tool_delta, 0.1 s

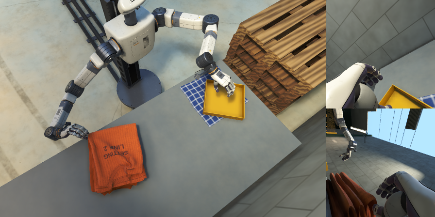R -425 1111 316, 90 16 -41, 34 -84 42, 22, tips 15 28 124, 21 66 125, 4 66 125, -13 66 122, -28 68 110. L 365 1004 546, 32 91 -27, -70 42 58, 60, tips 15 -9 124, 21 -84 125, 4 -84 125, -12 -85 122, -28 -87 109. Base. Camera 2006, 2 91 40, 100 -2 0

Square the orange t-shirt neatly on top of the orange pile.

R498498491501500501499t500500500i500500500m500500500r500500501l500500500 L500500500500500500501t500500500i500500500m500500500r500500500 B500500500
